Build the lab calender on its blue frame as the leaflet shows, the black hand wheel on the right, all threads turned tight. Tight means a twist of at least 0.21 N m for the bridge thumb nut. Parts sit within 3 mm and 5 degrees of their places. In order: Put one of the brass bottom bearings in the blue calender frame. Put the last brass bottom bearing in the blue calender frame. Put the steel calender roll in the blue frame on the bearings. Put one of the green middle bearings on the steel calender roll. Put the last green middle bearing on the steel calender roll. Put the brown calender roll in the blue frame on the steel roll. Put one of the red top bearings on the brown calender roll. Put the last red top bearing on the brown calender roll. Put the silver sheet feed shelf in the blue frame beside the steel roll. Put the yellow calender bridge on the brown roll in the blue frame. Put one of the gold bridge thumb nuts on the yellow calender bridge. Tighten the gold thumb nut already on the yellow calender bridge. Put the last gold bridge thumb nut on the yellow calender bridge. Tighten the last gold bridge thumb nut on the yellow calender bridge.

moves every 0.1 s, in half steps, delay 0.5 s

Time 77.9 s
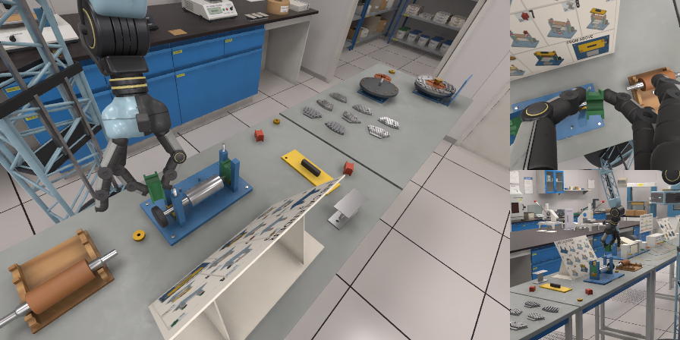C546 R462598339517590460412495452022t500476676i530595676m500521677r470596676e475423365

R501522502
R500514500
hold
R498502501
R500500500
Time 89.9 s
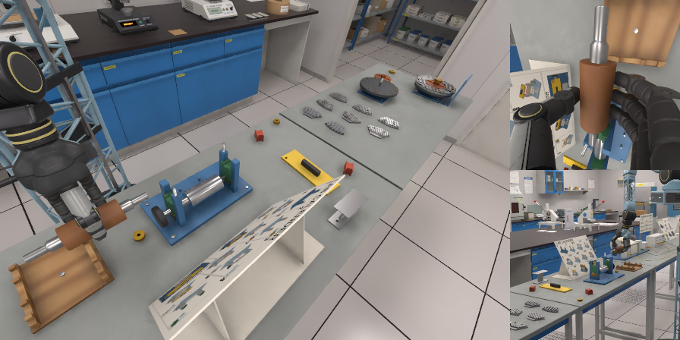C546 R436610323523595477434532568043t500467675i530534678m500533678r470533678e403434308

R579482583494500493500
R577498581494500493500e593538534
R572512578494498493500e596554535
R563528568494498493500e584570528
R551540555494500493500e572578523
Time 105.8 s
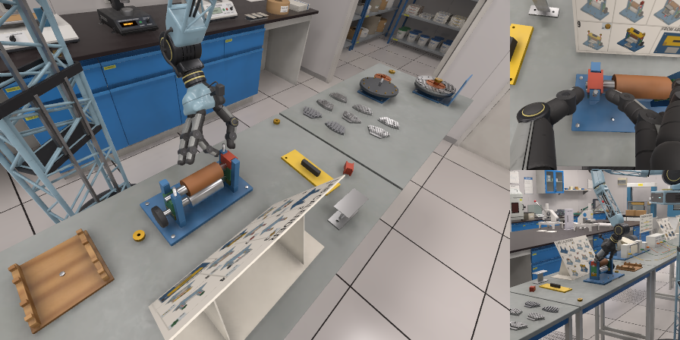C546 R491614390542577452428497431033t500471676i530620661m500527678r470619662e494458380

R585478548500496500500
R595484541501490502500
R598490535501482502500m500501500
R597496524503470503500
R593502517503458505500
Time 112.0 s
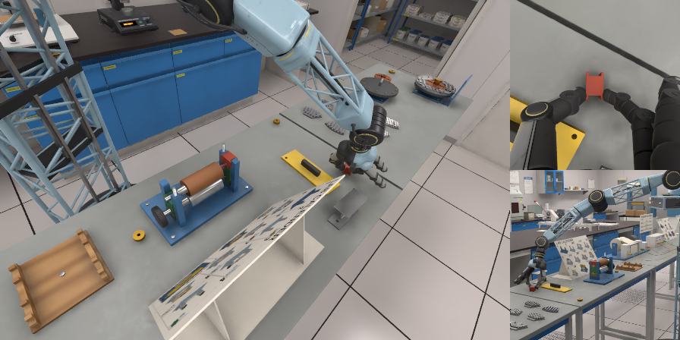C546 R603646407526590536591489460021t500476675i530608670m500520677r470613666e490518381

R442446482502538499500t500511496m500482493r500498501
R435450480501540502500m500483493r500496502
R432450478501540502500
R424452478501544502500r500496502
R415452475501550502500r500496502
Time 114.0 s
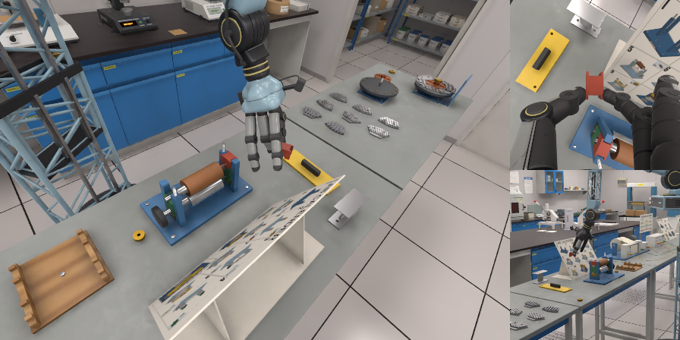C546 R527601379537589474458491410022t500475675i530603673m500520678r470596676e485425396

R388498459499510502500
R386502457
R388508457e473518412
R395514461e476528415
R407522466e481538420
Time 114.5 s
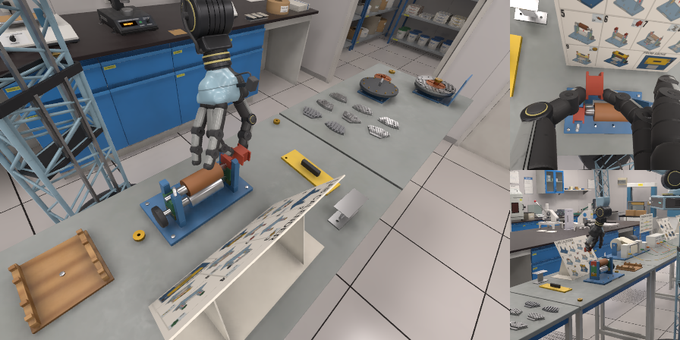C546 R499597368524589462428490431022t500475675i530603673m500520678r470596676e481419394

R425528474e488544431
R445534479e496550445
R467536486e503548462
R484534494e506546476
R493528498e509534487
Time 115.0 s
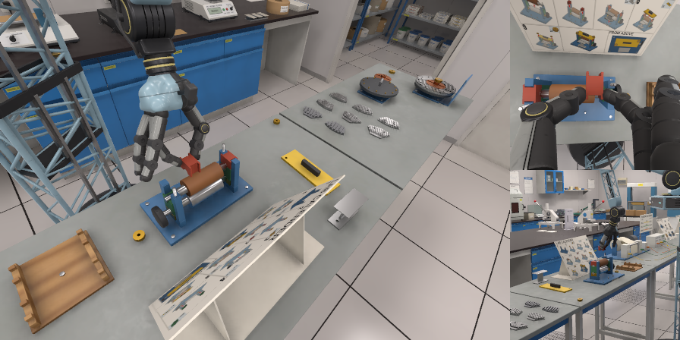C546 R471598358523589461427490433022t500475675i530603673m500520678r470596676e474422373

R498518499e507524494
R498512501e505514497
Re502506499
hold
hold
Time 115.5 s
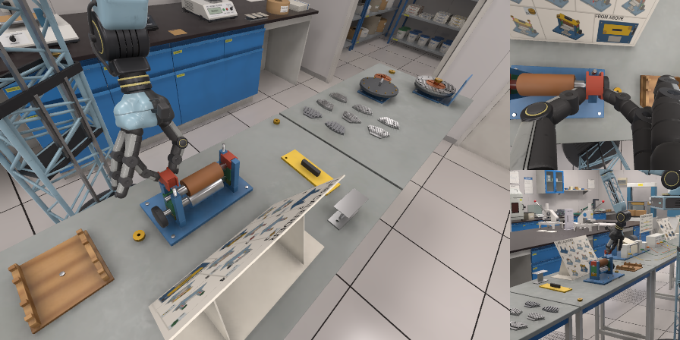C546 R460607354523589461427490433022t500475675i530603673m500520678r470596676e473434360

hold
R500500500501500498500
R500504500501500496500
R498508499500500494500
R498510499
R498510499
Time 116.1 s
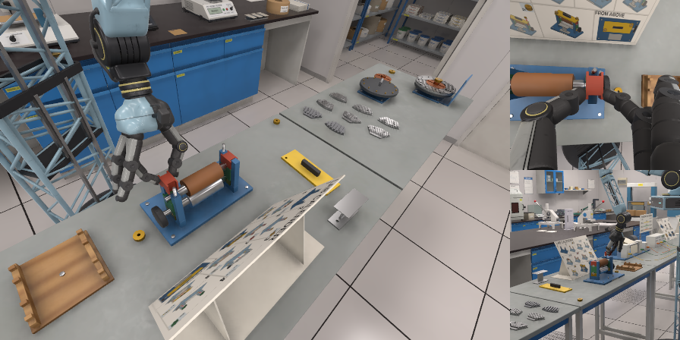C546 R460609354522589461427489433022t500475675i530603673m500520678r470596676e474437359

R500510500
R500510500
R500508500
R500506500
hold
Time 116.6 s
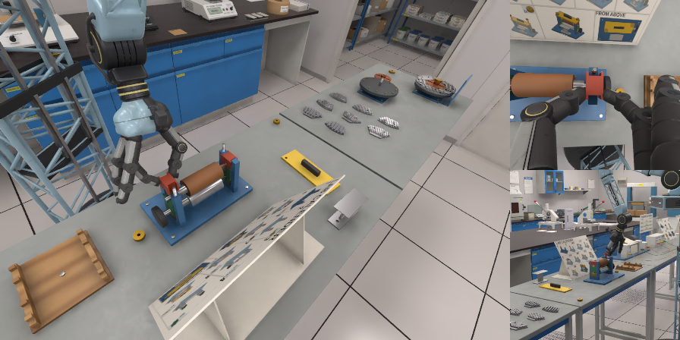C546 R460610354525589462426492433022t500475675i530603673m500520678r470596676e473440356

hold
hold
R500512500
R500524500
R500528500
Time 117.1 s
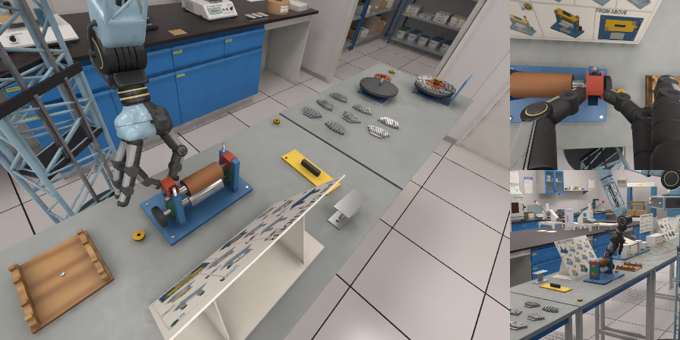C546 R460612354525589462426492433022t500475675i530603673m500520678r470596676e474443355

R500522500t500508497i500504498m500488495r500499500
R500514500t500503499i500501499m500496499
R500508500t500499500i500500499m500501500r500501500
Ri500499501r500501500
Rt500499500
Rt500499500i500501500m500501500
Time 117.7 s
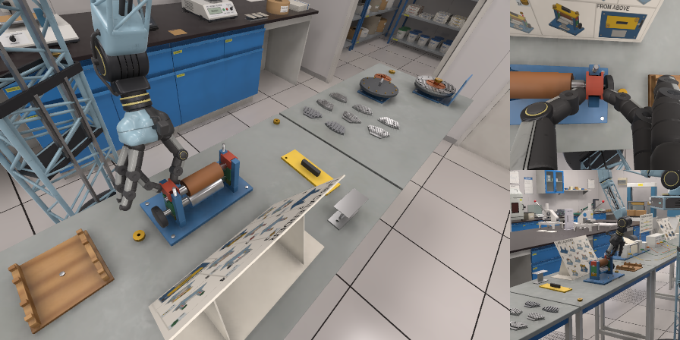C546 R460616354525589462426492433022t500475675i530603673m500520678r470596676e475447354

Rt500497500i500501499m500503500r500503498
Rt500496500i500502499m500505500
Ri500504498r500506497
Rt500499500i500508495r500513493
R497488505t500499500i500510493
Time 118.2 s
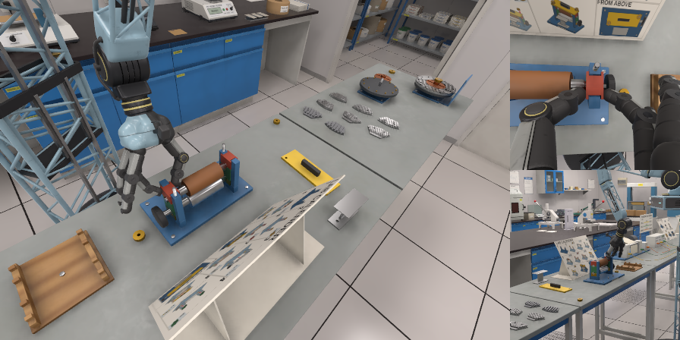C546 R460619354525589462426492433026t500474676i530604672m500522678r470596676e476449353

R493472512r500508495e499474513
R492460518i500508494r500507495e498462517
R493454522i500508493r500510493e500454525
R507456525500502500500i500508493r500511492e502450531
R526460528i500505496r500508493e505450542
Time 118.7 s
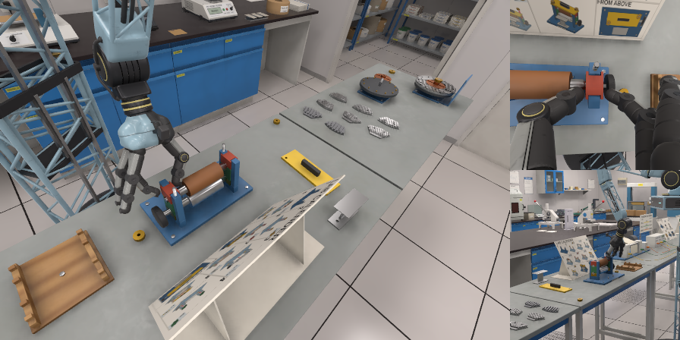C546 R460619354525589462426492433033t500471675i530607671m500527678r470603672e476449353

R553470530499502498500r500505496e514452554
R574480532499504498500t500499500i500505496m500501500r500503497e521462565
R593490532t500495500i500505496m500505500
R603498531498504499500t500492500m500508500
R607500530498504499500t500489500m500510500r500503497
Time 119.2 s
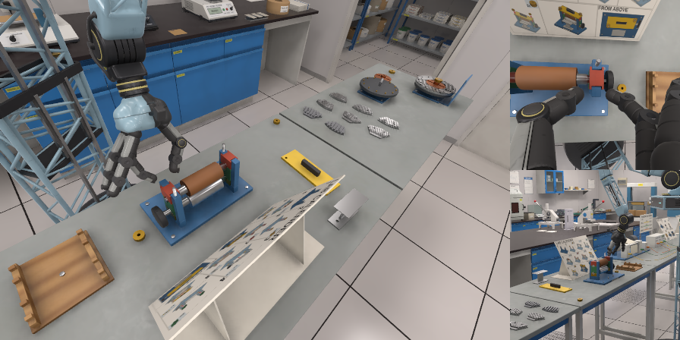C546 R459609358525589462426492433034t500470676i530617663m500528678r470619662e475440358

R607500530498504499500t500488500i500502498m500511500r500503497
R607500530t500489500m500511500r500503497
R607502530499502496500
R607504530499502496500i500503497r500506494
R606504528497502497500r500507494
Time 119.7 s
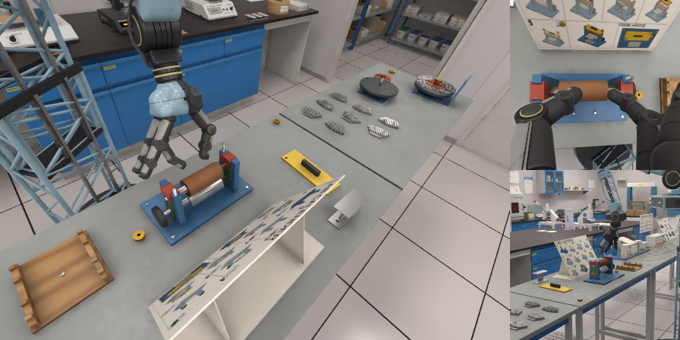C546 R478605366525588460424493435042t500466676i530623659m500532678r470620661e480431374

R605504529497502495500
R603504529494500493500r500504497e521520567
R596506529491496488500r500503497e522528562
R592506530483492484500e525538558
R588504527478490479500e527548555
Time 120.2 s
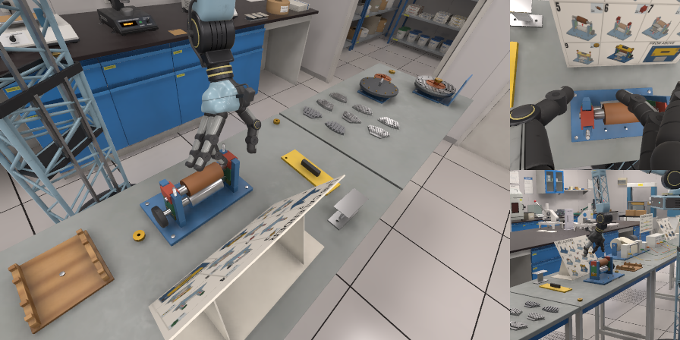C546 R506605373526587458422493438068t500453676i530622659m500545678r470618663e487430392

R585506525476488477500
R590510520476488477500
R596514519476490479500
R595524515479494483500
R590538514483496484500
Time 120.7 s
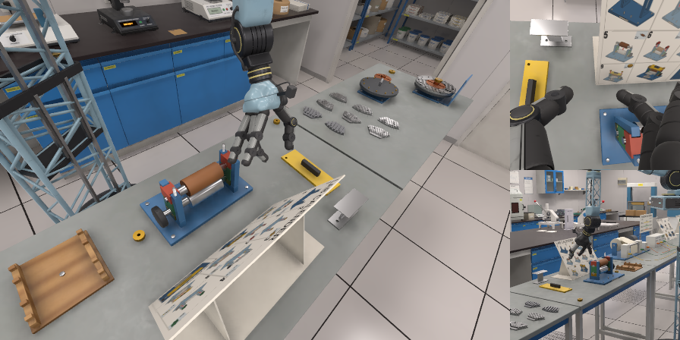C546 R532607381533582453423495437069t500453676i530622659m500545678r470624658e492436409

R577556511484498488500
R564574506485498489500
R551586497483498490500
R539590484482498488500
R533580469481498489500
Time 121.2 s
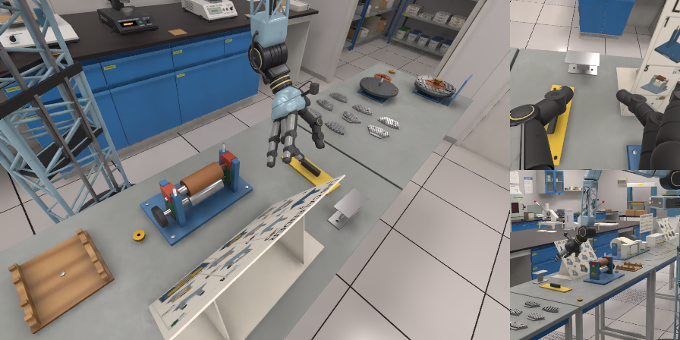C546 R556610386550564442427494432069t500453676i530622659m500546678r470625657e499452422

R527568454481498489500
R522548449483498492500
R517532452488498493500
R513516462491498496500
R506510474495500497500e496526499
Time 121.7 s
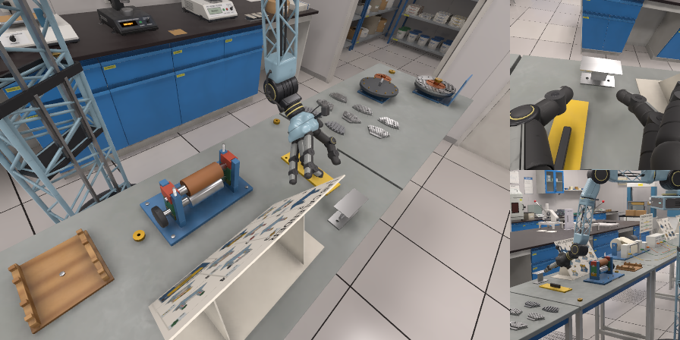C546 R572628386555551434427491432069t500453676i530622659m500546678r470625657e503481430

R503504487
hold
hold
hold
R507504486t500501500i500502498m500499500
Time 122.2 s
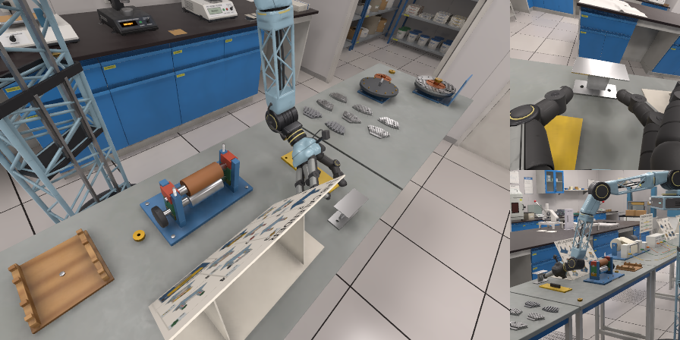C546 R578639376559538429427487433069t500453676i530622659m500546678r470625657e502502429

R516510473498498501500t500504500m500495500
R523516463t500507500i500501499m500490499r500498502
R526516464t500501500i500503497m500499500r500500501
R525514469t500502500m500497500
R520512472t500501500
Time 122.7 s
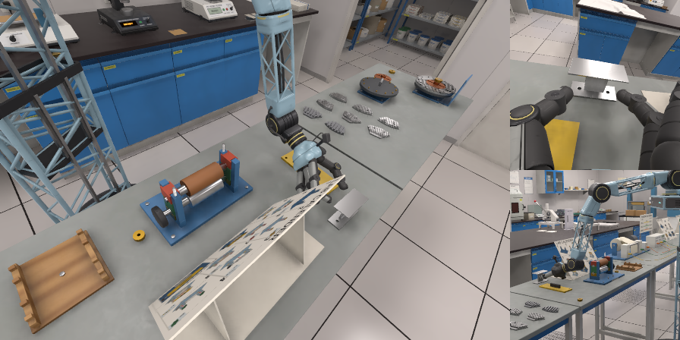C546 R579639374559537428427487433069t500453676i530622659m500546678r470625657e501504429

R515508479t500505500m500494500
R508506490t500509500m500491500r500501499
R503502497t500511500m500495500
Rt500505500m500495500
Rt500501500m500499500
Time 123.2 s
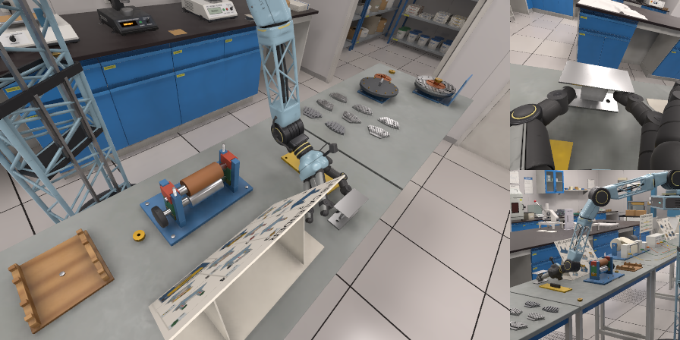C546 R584643366559537428427486433061t500456676i530621660m500540678r470625657e500510424

Rt500508498i500502498m500484496r500499500
Rt500518494i500499501m500470489r500496503
Rt500526491i500495504m500460483r500493505
R500496500t500524492i500493505m500465486r500494505
R499482502t500521494i500492506m500468489r500496503
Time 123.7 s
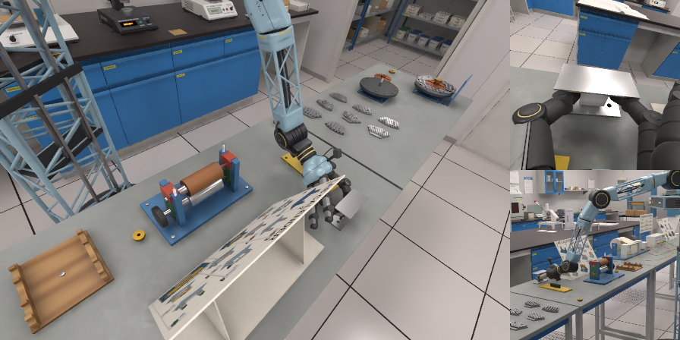C546 R586644363559537428427486433046t500465676i530621661m500534678r470623659e499513422

R498464507t500519495i500492505m500471490r500498501
R495440514t500517495i500492505m500473491r500498501
R489424521t500516496i500493504m500475492
R487406528i500493504m500476493
R484396533498500501500t500515496i500493504m500477493r500504498e508388531
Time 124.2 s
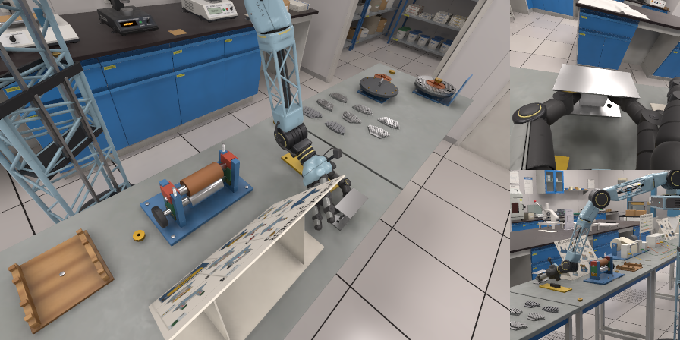C546 R586644363559537429427486433042t500466675i530614666m500531677r470611668e500513422

R481386532498500501500i500494503
R475386529499500502500m500478493
R461392527
R446404522t500514497i500497501r500499501
R425426521r500498501e485412522
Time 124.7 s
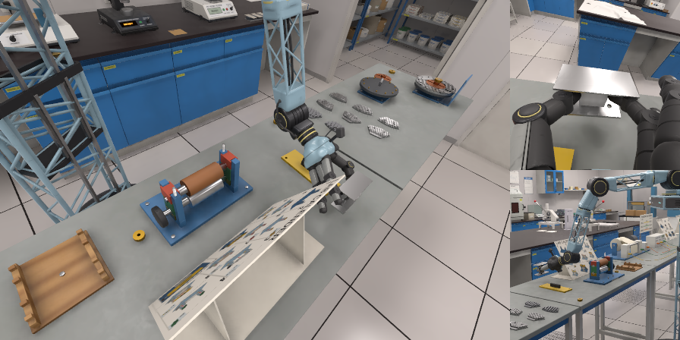C546 R584626368560537429428486432042t500465675i530603673m500531678r470604673e502495425

R408448520i500497501m500479494e486432524
R393472519e488454526
R385488517t500514496r500498501
R378500515r500497502
R378504515
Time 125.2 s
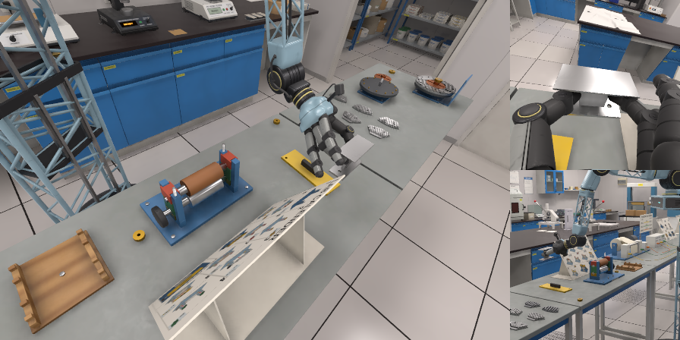C546 R574600375560537429429485432042t500465676i530596676m500531678r470607671e502465430

R377506513
R376504509
R376502507r500501499e501520520
R376502507e502526524
R376502507498504499500
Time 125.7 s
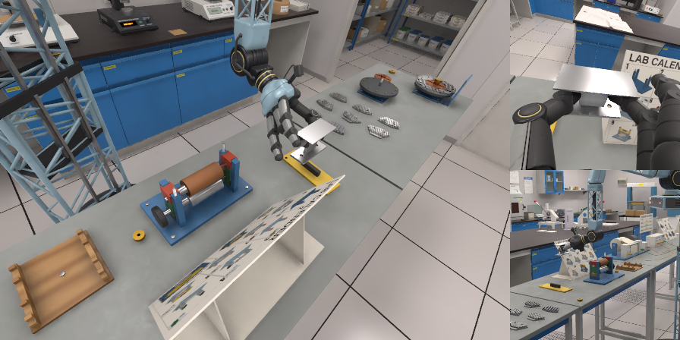C546 R546594380560537429429485432042t500465676i530594676m500531678r470604673e499453436

R377500505r500498501
R376500501
R376500499
R378508501499504498500r500497501
R386518500e506588515
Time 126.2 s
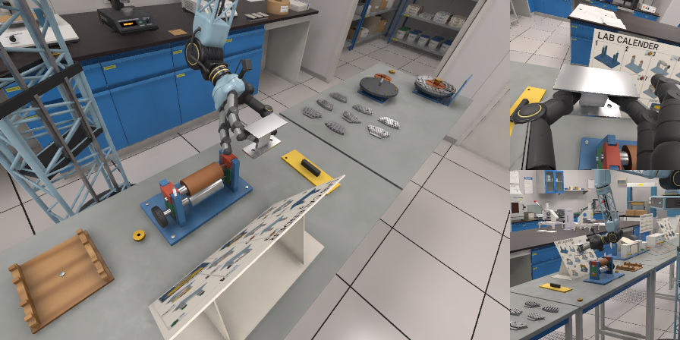C546 R514595382560537429429485432042t500465676i530594676m500531678r470603673e499456440

R403540500e503608520
R419562498498502499500r500496501
R440584499
R460600496499502498500
R476600496
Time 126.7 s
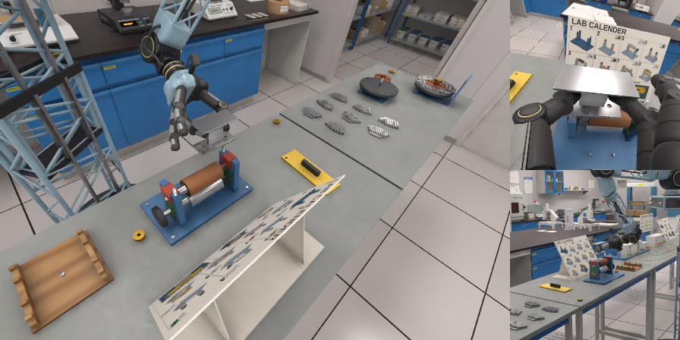C546 R483595383559536428427486433042t500465676i530594676m500531678r470600674e501469443

R484592496501498498500
R491578498
R493564498
R498550499
R498536499
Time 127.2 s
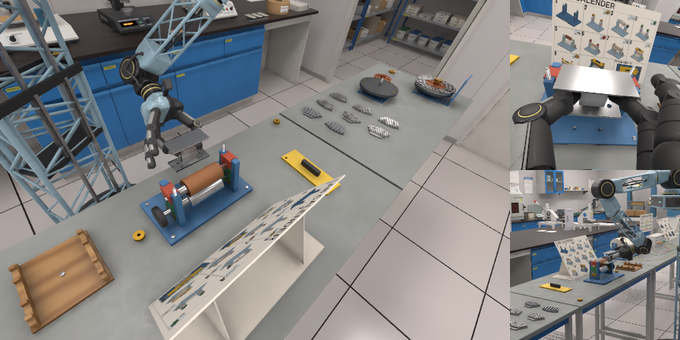C546 R467615382559534427426486434042t500465676i530594676m500531678r470595676e500499445

R498524501
R500514500e498512507
R500506500
hold
hold
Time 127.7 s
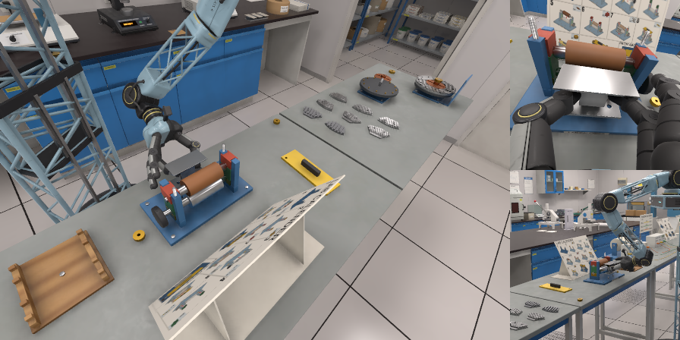C546 R465632382560534427426487434042t500465676i530594676m500531678r470595676e496518444

R500500500500498500500
hold
hold
hold
R500502500
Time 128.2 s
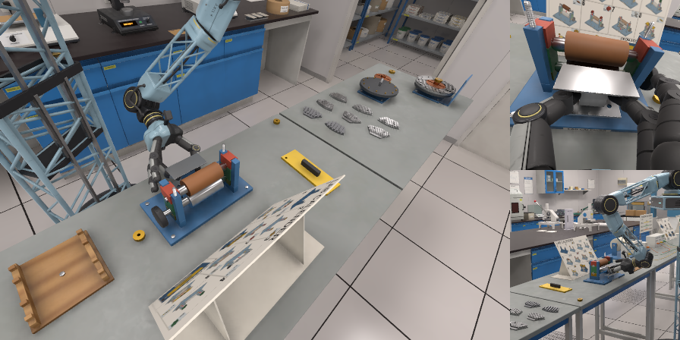C546 R465635382560534427426487433042t500465676i530594676m500531678r470595676e495521445

R502504501499500498500
R502508501
R500510500
R498510499
R500508500
R500508500
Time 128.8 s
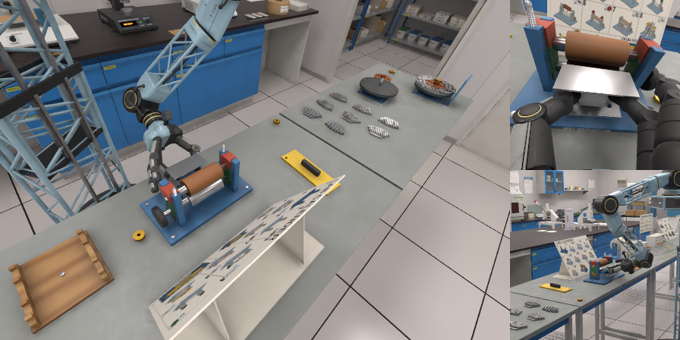C546 R465635382560534428427487433042t500465676i530594676m500531678r470595676e495522445

R500506500
hold
hold
R500504500
R500508500t500511498m500484496
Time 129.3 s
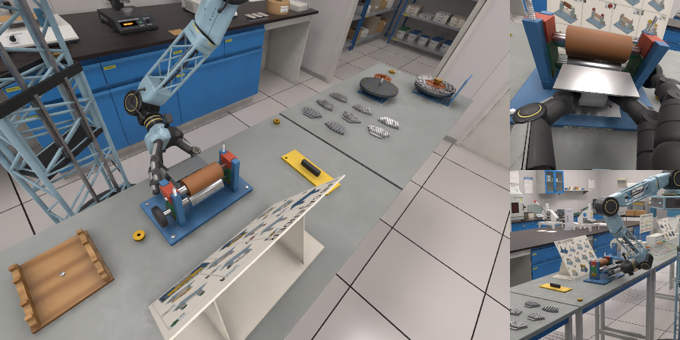C546 R465638382561534428427488433042t500465676i530594676m500531678r470595676e494524445

R500510500t500504499m500494499
R500508500t500499500m500501500
hold
Rt500499500
Rt500499500m500500499
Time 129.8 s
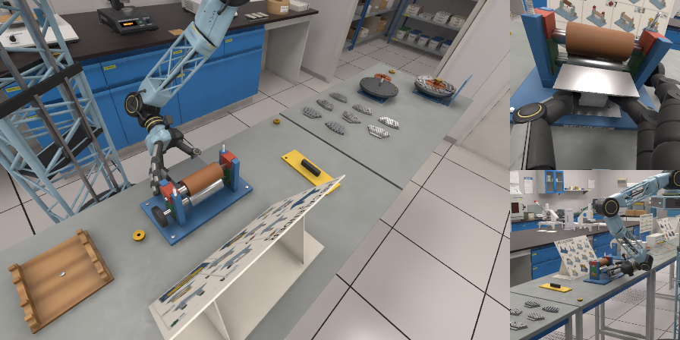C546 R465639382561534428427488433043t500465676i530594676m500531678r470595676e494525445

Rt500497500i500502499m500503500r500502499
Rt500493500i500511494m500507500r500511495
Rt500493500i500517491m500507500r500516491
Rt500496500i500517490r500516490
R498500501i500515490m500502500r500515490
R492496508i500513490r500511493
R483490521i500510492r500508494
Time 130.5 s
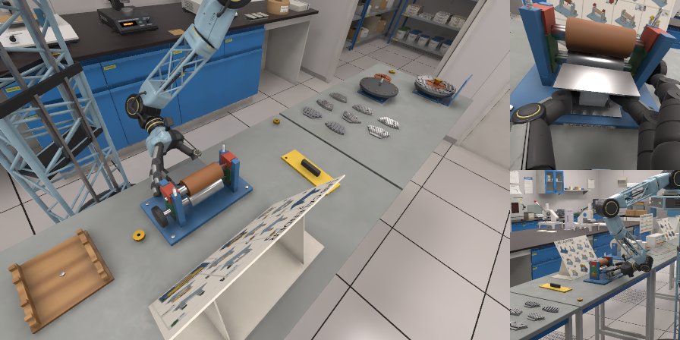C546 R465641382561534428427488433048t500463676i530595676m500534678r470595675e494526445

R475484531i500507495r500506495
R470482537
R472482536
R476484533r500505496
R484486525
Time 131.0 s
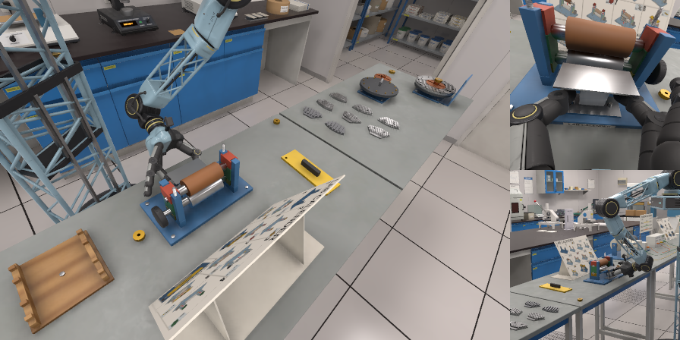C546 R465640383561534428427488433060t500457676i530618662m500541678r470619662e494526445

R490490517r500502498
R496494509
hold
hold
hold
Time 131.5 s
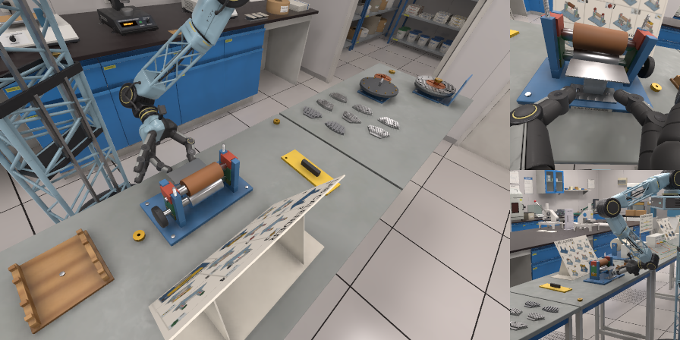C546 R458636391560534428427488433060t500458676i530625657m500541678r470623659e493526449

Rt500498501i500499501m500501501r500499501
Rt500488504i500493506m500511503r500492506
Rt500471505i500482513m500528504r500481514
Rt500460501i500474517m500536501r500474517
Rt500461496i500476514m500533498r500474515
Rt500475495i500482509
